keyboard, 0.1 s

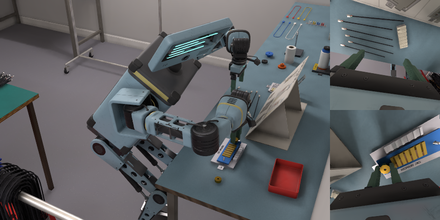R 290 1052 1324, -1 100 0, -69 -1 -72, 26. L 338 956 1632, 1 100 0, -47 0 -88, 110. Base. Camera 1091, -1 56 83, 100 2 0

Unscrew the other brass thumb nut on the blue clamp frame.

R> q12 x26
